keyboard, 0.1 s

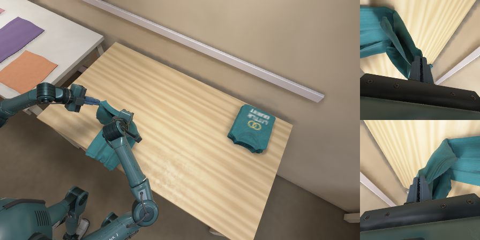R -206 819 426, 2 78 62, -39 58 -71, 3. L -364 810 511, 62 73 28, 38 -59 71, 3. Base. Camera 1844, 3 89 46, 100 -3 0

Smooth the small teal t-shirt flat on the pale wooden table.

R> a4 s6 x1 L> a3 s6 x3 B 7 0 0.0
